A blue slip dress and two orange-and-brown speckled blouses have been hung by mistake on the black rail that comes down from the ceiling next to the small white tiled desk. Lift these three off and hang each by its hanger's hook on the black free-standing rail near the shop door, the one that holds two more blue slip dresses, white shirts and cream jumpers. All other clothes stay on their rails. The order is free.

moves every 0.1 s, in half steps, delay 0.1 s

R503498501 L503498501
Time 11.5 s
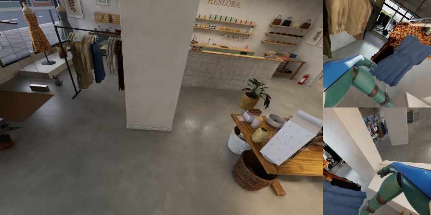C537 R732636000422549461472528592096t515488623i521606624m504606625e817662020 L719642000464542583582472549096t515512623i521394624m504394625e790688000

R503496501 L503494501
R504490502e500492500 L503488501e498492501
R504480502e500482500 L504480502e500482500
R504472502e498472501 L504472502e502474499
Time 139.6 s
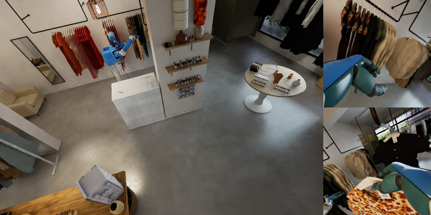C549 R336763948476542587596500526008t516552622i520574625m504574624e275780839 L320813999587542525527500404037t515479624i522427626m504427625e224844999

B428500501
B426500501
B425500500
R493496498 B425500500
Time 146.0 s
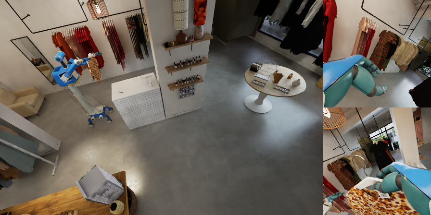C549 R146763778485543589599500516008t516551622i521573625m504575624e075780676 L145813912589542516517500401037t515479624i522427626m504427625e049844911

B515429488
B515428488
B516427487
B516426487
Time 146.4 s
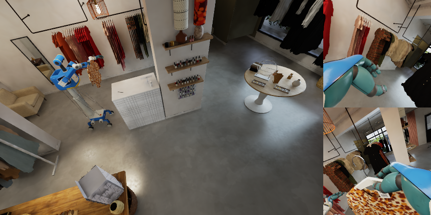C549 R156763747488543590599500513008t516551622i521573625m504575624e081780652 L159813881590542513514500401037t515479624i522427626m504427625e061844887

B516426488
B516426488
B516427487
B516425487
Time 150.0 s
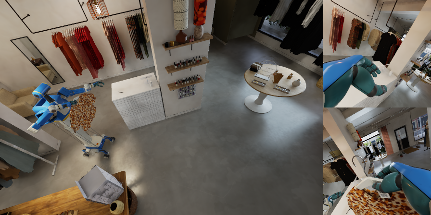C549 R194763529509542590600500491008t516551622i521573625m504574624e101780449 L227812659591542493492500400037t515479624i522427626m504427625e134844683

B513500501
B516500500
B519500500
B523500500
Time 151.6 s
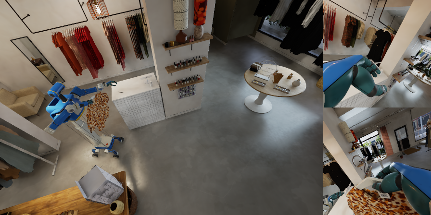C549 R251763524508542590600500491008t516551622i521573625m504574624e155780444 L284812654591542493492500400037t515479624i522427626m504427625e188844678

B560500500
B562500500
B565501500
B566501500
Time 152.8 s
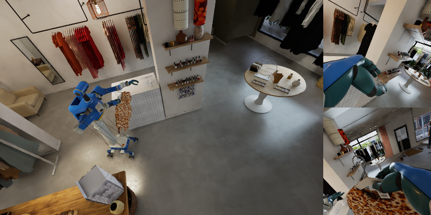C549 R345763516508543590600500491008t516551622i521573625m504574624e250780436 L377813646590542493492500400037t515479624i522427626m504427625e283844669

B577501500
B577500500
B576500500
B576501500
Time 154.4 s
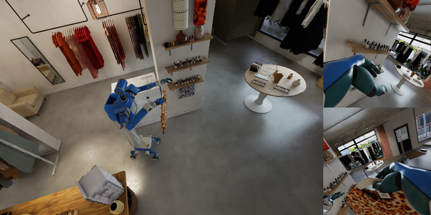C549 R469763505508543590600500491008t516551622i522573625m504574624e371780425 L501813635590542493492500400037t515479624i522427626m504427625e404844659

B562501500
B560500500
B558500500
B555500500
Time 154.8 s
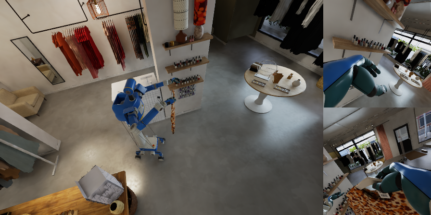C549 R496763503508543590600500491008t516551622i522573625m504574624e399780423 L528813633590542493492500400037t515479624i522427626m504427625e431844657

B554501500
B551501500
B547500500
B544500500
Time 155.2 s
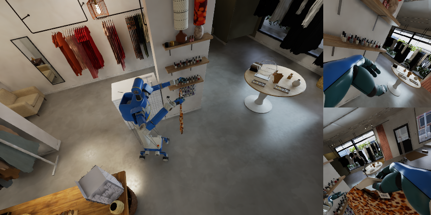C549 R521763501508542590600500491008t516551622i522573625m504574624e427780420 L553813631590542493492500400037t515479624i522427626m504427625e459844654

B542500501
B540500500
B536500500
B533501500
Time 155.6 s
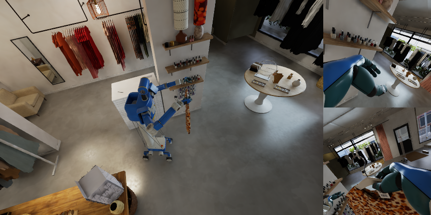C549 R536763499508543590600500491008t516551622i522573625m504574624e440780419 L569813629590542493492500400037t515479624i522427626m504427625e473844653

B529501500
B526500500
B523500500
B520500500
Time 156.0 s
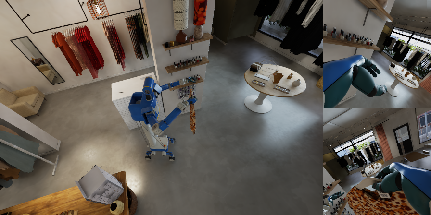C549 R550763498508543590600500491008t516551622i522573625m504574624e456780418 L582813628590542493492500400037t515479624i522427626m504427625e488844652

B516500500
B512500500
B509500500
B506500500
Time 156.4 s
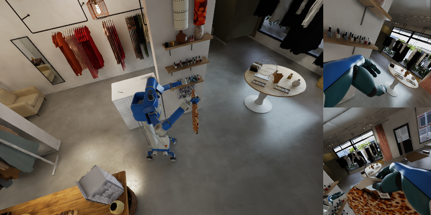C549 R556763498508542590600500491008t516551622i522573625m504574624e462780417 L588813628590542493492500400037t515479624i522427626m504427625e494844651

hold
B502500500
B505500500
B508500499
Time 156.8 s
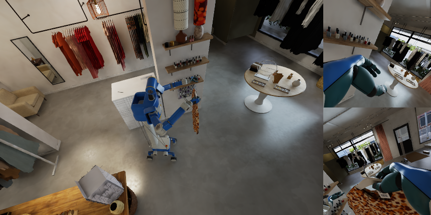C549 R556763498508542590600500491008t516551622i522573625m504574624e463780417 L588812628591542493492500400037t515479624i522427626m504427625e496844651

B511500499
B515500499
B519501499
B522501498
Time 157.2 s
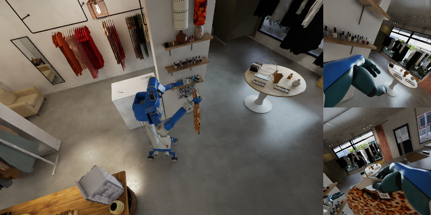C549 R562763497508542590600500491008t516551622i522573625m504574624e469780417 L595812627591542493492500400037t515479624i522427626m504427625e502844650

Rt505526486m500493499 B525500497
B528500498
B531500498
B535500497
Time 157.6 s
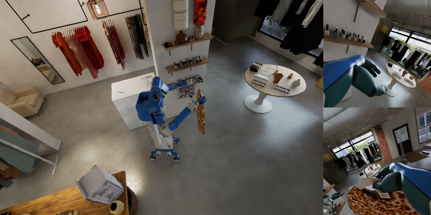C549 R573763495509543590600500490008t516551622i522573625m504575625e477780416 L606812625590542492491500400037t515479624i522427626m504427625e512844649

B538500496
B541501496
B544501496
B547500496
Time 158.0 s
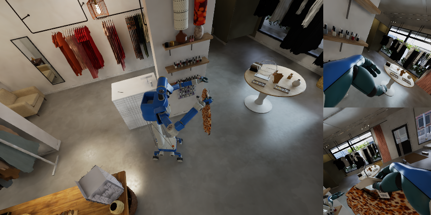C549 R589763492510542590599500489008t516552623i522573625m504575625e492780414 L624812621590542491490500400037t515479624i522427626m504427625e529844647

B549500496
B551501496
B554501496
B557500495
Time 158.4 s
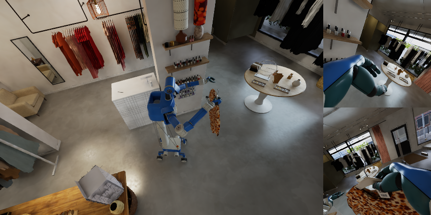C549 R613763487511543590599500488008t516552623i522573625m504575625e517780410 L650812616590542490489500401037t515479624i522427626m504427625e557844643

B559500495
B561500495
B563501494
B565501494
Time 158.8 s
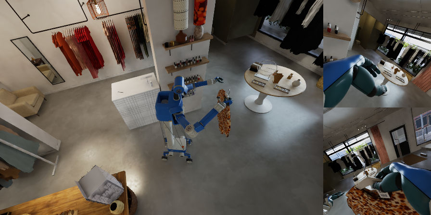C549 R639763482513543590599500486008t516552623i522573625m504575625e541780406 L677812610590542489487500401037t515479624i522427626m504427625e585844638

B567501494
B568500495
B571500494
B571500494
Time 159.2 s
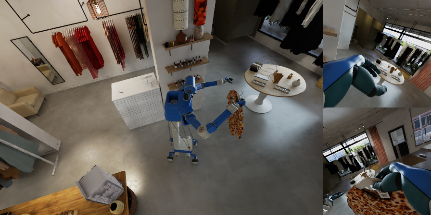C549 R667763475514543589599500484008t516552623i522573625m504575625e569780401 L708812603590542487485500401037t515479624i522427626m504427625e617844632

B572501494
B573501494
B574500493
B576500493
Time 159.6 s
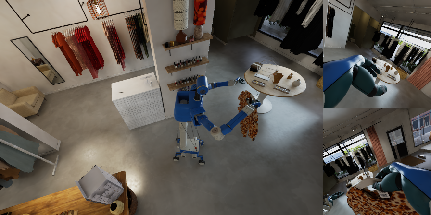C549 R694763469516543589599500483008t516552623i522573625m504575625e590780397 L737812595590542485484500401037t515479624i522427626m504427625e642844627

B576501494
B576501494
B577500493
B577500493
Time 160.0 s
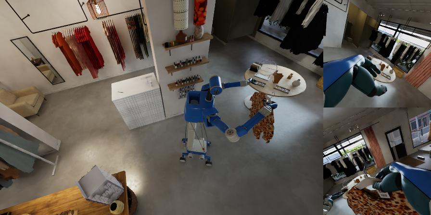C549 R729763459518543589598500481008t516552623i522573625m504575625e628780389 L775813585589542483482500402037t515479624i522427626m504427625e685844618

Rt506526485m500492498 B577501494
B577501494
B576500493
B576500493
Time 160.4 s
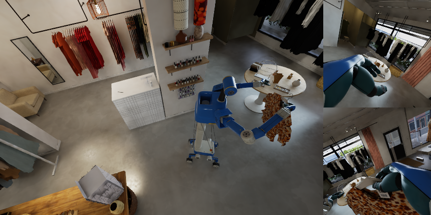C549 R757763451519543588598500479008t516552623i522573625m504575625e651780384 L805812576589542482480500402037t515479624i522427626m504427625e711844612

B575500494
B574501494
B573501494
B573501494
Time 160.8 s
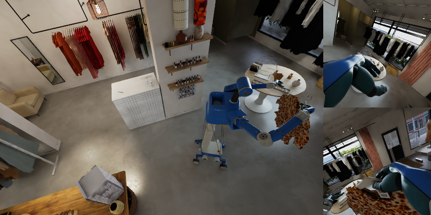C549 R788763441521542588597500477008t516552623i522573625m504575625e680780376 L838813565589542480478500402037t515479624i522427626m504427625e745844603

B571500494
B569500494
B567500494
B567500494
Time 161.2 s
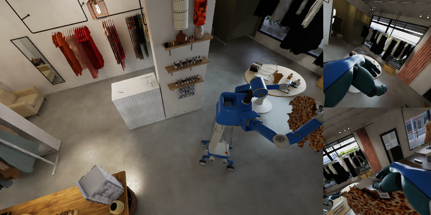C549 R817763432522543588597500475008t516552623i522573625m504575625e708780368 L869813555588542479476500403037t515479624i522427626m504427625e777844594

B564500494
B562501495
B560501495
B559501495
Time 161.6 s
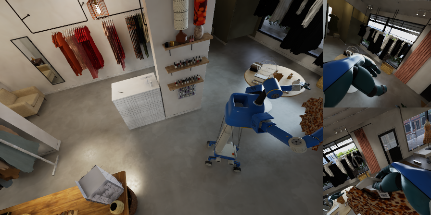C549 R843763422524542587596500474008t516552623i522573625m504575625e733780361 L897813545588542477475500403037t515479624i522427626m504427625e806844586

B556500495
B553500495
B550500496
B549501496
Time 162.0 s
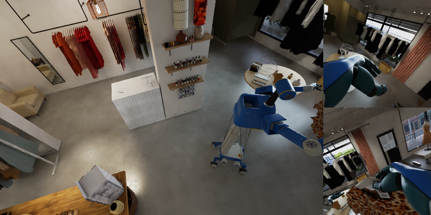C549 R867763414525543587596500472008t516552623i522573625m504575625e759780353 L924813535587542476473500404037t515479624i522427626m504427625e837844576

B546501496
B542500496
B540500497
B537500497
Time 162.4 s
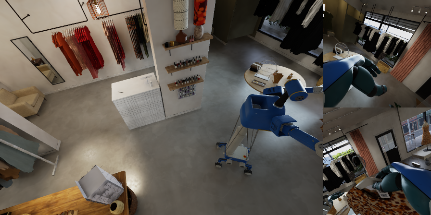C549 R883763407526543587596500471008t516552623i522573625m504575625e772780348 L941813528587542475472500404037t515479624i522427626m504427625e852844571

B534501497
B530500497
B527500498
B524500498
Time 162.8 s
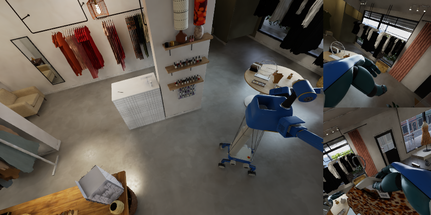C549 R897763402527543586595500470008t516552623i522573625m504575625e788780343 L956813522587542474471500404037t515479624i522427626m504427625e870844565

B521501498
B518500499
B514500499
B510500499
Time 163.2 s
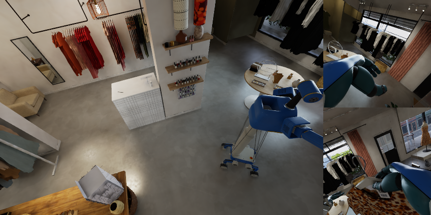C549 R904763399527543586595500470008t516552623i522573625m504575625e794780341 L963813519587542474471500404037t515479624i522427626m504427625e876844562

B507500499
B504500500
hold
hold
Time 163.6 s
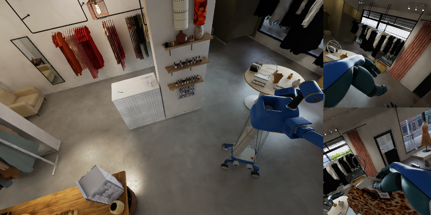C549 R906763398527542586595500470008t516552623i522573625m504575625e797780340 L966813518587542474471500404037t515479624i522427626m504427625e880844561

hold
hold
hold
hold
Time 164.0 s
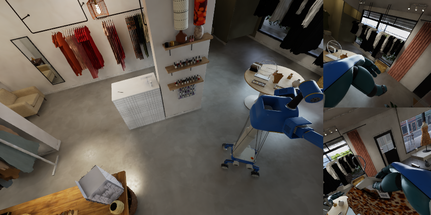C549 R906763398528542586595500470008t516552623i522573625m504575625e797780340 L965812518587542474471500404037t515479624i522427626m504427625e880844561

B501500500
B503501498
B507503497
B510505495
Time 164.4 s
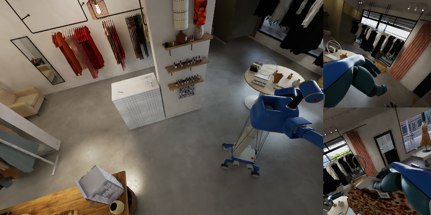C549 R906763398528542586595500469008t516552623i522573625m504575625e798780340 L967812517587542473470501405037t515479624i522427626m504427625e882844561

B514507493
B518508492
B521510490
B524511488
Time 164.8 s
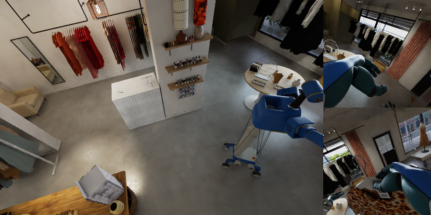C549 R913763395530542585594500467008t516552623i522573625m504575625e803780341 L976812513586542471468501405037t515479624i522427626m504427625e892844559

B527513487
B531514485
B535516483
B538517482
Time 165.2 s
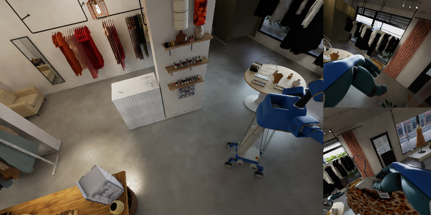C549 R923763391534542584593500463008t516552623i522573625m504575625e811780341 L992812507585542467464500407037t515479624i522427626m504427625e910844556

B540518480
B543519479
B546521478
B549522476
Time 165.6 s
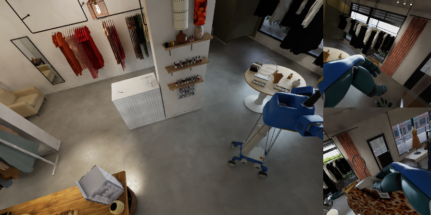C549 R939763384539542582590500457008t516552623i522573625m504575625e823780342 L999812495582542462458500409037t515479624i522427626m504427625e935844549

B551522475
B553523474
B556525473
B559526472
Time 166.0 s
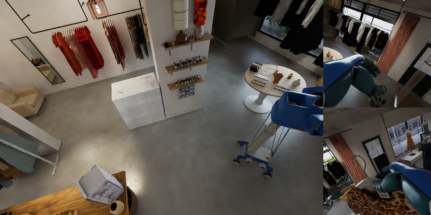C549 R956763375545542578587500450008t516552623i522573625m504575625e838780341 L999812479579542456451500413037t515479624i522427626m504427625e966844539

B560527471
B561527471
B563528470
Rt506527484i498477493m501491497 B565528468
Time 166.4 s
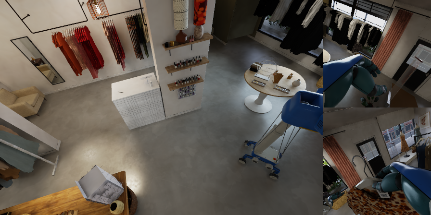C549 R974763364551543575582500443008t516552623i522573625m504575625e851780340 L999813461575542450444500417037t515479624i522427626m504427625e992844529

B566529468
B567529468
B567529467
B569530467
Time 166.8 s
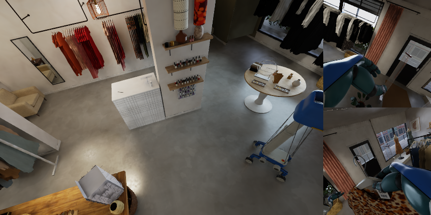C549 R997763346559543568576500435007t516552622i520573625m504574624e873780335 L999813432569542442435500424037t515479624i522427626m504427625e999844505

B571531466
B570530466
B570530466
B570531467
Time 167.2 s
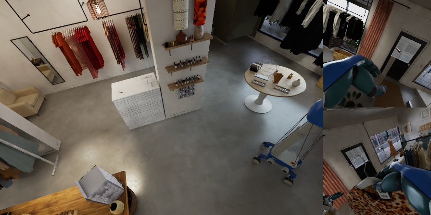C549 R999763329565543563569500428007t516552622i520573625m504574624e887780330 L999813406564542435429500430037t515479624i522427626m504427625e999844488

B569530467
B569530467
B569530467
B567529467
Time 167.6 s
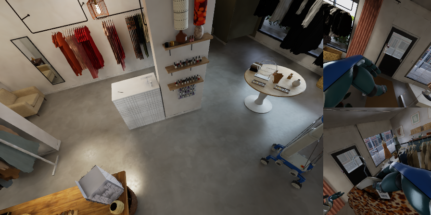C549 R999763306572543555561500421007t516552622i520573625m504574624e910780320 L999813370556542429421500438037t515479624i522427626m504427625e999844454

B566529468
B566529468
B565528469
B563527470
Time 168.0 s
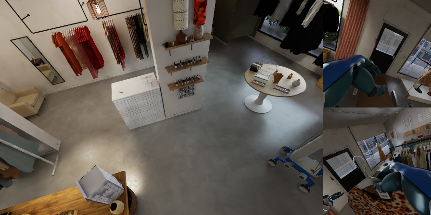C549 R999763285577543548553500415007t516552622i520573625m504574624e926780311 L999813337549542424416500446037t515479624i522427626m504427625e999844426

B561527470
B559526471
B557525473
B555524473
